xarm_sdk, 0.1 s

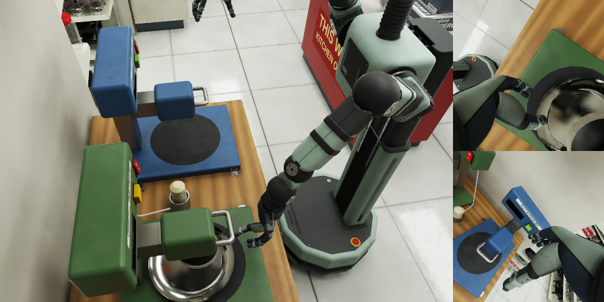R 554 -69 458, 0 0 -100, 100 0 0, 81, tips 13 -10 103, 18 89 104, 3 90 105, -11 90 102. L 552 417 80, 81 -1 -59, 58 -13 80, 48, tips 13 -9 105, 20 -69 105, 5 -70 105, -9 -34 56. Camera 667 824 950, -10 -63 -77, -99 16 0
right.set_servo_cartesian([553.9, -68.7, 458.3, -179.9, 0.1, 90.0])
right.set_gripper_position(850)
right.move_thumb(12.5, -10.3, 103.3)
right.move_index(17.8, 89.0, 104.3)
right.move_middle(3.3, 89.6, 105.3)
right.move_ring(-10.6, 89.9, 102.2)
left.set_servo_cartesian([552.4, 417.2, 80.4, 126.2, -5.6, 84.9])
left.set_gripper_position(506)
left.move_thumb(12.7, -9.2, 104.6)
left.move_index(19.8, -69.4, 105.3)
left.move_middle(5.2, -70.1, 105.2)
left.move_ring(-8.7, -34.1, 55.9)

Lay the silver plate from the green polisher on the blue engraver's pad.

right.set_servo_cartesian([553.4, -68.7, 458.5, -179.8, 0.1, 90.0])
left.set_servo_cartesian([556.3, 423.7, 63.1, 126.6, -2.1, 88.2])
left.set_gripper_position(511)
left.move_thumb(12.9, -8.7, 104.6)
left.move_index(19.8, -69.6, 105.3)
left.move_middle(5.2, -70.3, 105.3)
left.move_ring(-8.7, -33.6, 55.8)
